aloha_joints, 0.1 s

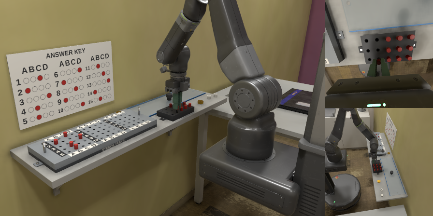R joints 8 37 105 0 39 -8, 449 -124 55, 0 0 -100, -1 -100 0, 11. Torso joints 487. Base. Camera -270 814 498, 61 -71 -36, -76 -65 1
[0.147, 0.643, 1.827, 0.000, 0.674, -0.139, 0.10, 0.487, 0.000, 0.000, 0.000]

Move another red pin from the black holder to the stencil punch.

[0.129, 0.571, 1.807, 0.000, 0.765, -0.121, 0.06, 0.487, 0.000, 0.000, 0.000]
